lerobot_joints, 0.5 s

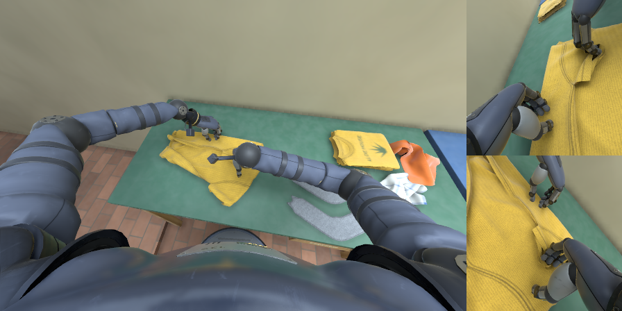R joints 45 21 -76 113 24 -93 71, 418 -1 830, -17 -2 -99, 98 13 -17, 50, tips 15 14 124, 21 79 125, 4 80 126, -12 80 122, -28 82 109. L joints 72 38 -97 78 103 -37 -39, 579 126 818, 0 -1 -100, -39 92 -1, 15, tips 15 -32 124, 21 -62 125, 4 -62 125, -12 -63 122, -27 -64 109. Torso joints 712. Base. Head 3 58. Camera 119 4 1409, 53 3 -85, 5 -100 0
{"right_j1.pos": 44.9, "right_j2.pos": 21.4, "right_j3.pos": -75.7, "right_j4.pos": 113.3, "right_j5.pos": 23.6, "right_j6.pos": -92.7, "right_j7.pos": 71.5, "right_grip.pos": 52, "right_thumb_x.pos": 14.6, "right_thumb_y.pos": 14.2, "right_thumb_z.pos": 124.5, "right_index_x.pos": 20.8, "right_index_y.pos": 79.2, "right_index_z.pos": 125.3, "right_middle_x.pos": 4.4, "right_middle_y.pos": 79.7, "right_middle_z.pos": 125.7, "right_ring_x.pos": -12.4, "right_ring_y.pos": 79.8, "right_ring_z.pos": 121.7, "right_little_x.pos": -27.6, "right_little_y.pos": 81.8, "right_little_z.pos": 109.4, "left_j1.pos": 71.5, "left_j2.pos": 37.9, "left_j3.pos": -96.6, "left_j4.pos": 78.0, "left_j5.pos": 103.2, "left_j6.pos": -37.4, "left_j7.pos": -39.3, "left_grip.pos": 16, "left_thumb_x.pos": 15.1, "left_thumb_y.pos": -31.7, "left_thumb_z.pos": 124.4, "left_index_x.pos": 21.1, "left_index_y.pos": -62.0, "left_index_z.pos": 125.2, "left_middle_x.pos": 4.0, "left_middle_y.pos": -61.7, "left_middle_z.pos": 125.4, "left_ring_x.pos": -12.2, "left_ring_y.pos": -62.6, "left_ring_z.pos": 121.7, "left_little_x.pos": -27.4, "left_little_y.pos": -64.2, "left_little_z.pos": 109.1, "t1.pos": 712.3, "forward.pos": 0.0, "left.pos": 0.0, "turn_left.pos": 0.0, "pan.pos": 3.0, "tilt.pos": 58.1}

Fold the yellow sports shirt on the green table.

{"right_j1.pos": 44.9, "right_j2.pos": 21.3, "right_j3.pos": -77.2, "right_j4.pos": 116.8, "right_j5.pos": 23.2, "right_j6.pos": -95.6, "right_j7.pos": 74.2, "right_grip.pos": 46, "right_thumb_x.pos": 15.6, "right_thumb_y.pos": 20.7, "right_thumb_z.pos": 124.0, "right_index_x.pos": 20.8, "right_index_y.pos": 76.2, "right_index_z.pos": 125.2, "right_middle_x.pos": 3.7, "right_middle_y.pos": 77.7, "right_middle_z.pos": 125.7, "right_ring_x.pos": -12.5, "right_ring_y.pos": 73.8, "right_ring_z.pos": 121.7, "right_little_x.pos": -27.6, "right_little_y.pos": 75.8, "right_little_z.pos": 109.4, "left_j1.pos": 71.4, "left_j2.pos": 37.8, "left_j3.pos": -96.6, "left_j4.pos": 77.8, "left_j5.pos": 103.3, "left_j6.pos": -37.5, "left_j7.pos": -39.5, "left_grip.pos": 17, "left_thumb_x.pos": 14.8, "left_thumb_y.pos": -31.0, "left_thumb_z.pos": 124.8, "left_index_x.pos": 21.2, "left_index_y.pos": -61.8, "left_index_z.pos": 125.2, "left_middle_x.pos": 3.4, "left_middle_y.pos": -62.6, "left_middle_z.pos": 125.6, "left_ring_x.pos": -12.2, "left_ring_y.pos": -62.9, "left_ring_z.pos": 121.7, "left_little_x.pos": -27.4, "left_little_y.pos": -64.8, "left_little_z.pos": 109.1, "t1.pos": 712.0, "forward.pos": 0.0, "left.pos": 0.0, "turn_left.pos": 0.0, "pan.pos": 2.8, "tilt.pos": 58.1}
